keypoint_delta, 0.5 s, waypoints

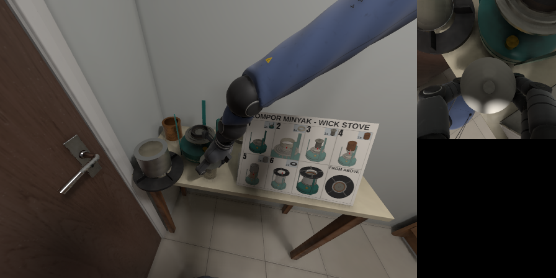R 6 479 389, -22 95 24, 74 1 67, 53, tips 0 -38 176, 15 38 178, -15 38 178. Base. Head 8 40. Camera 536, 0 65 76, 100 0 0

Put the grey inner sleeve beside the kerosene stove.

R500502499492500493507500506t500495500i500506500m500506500 B500500500
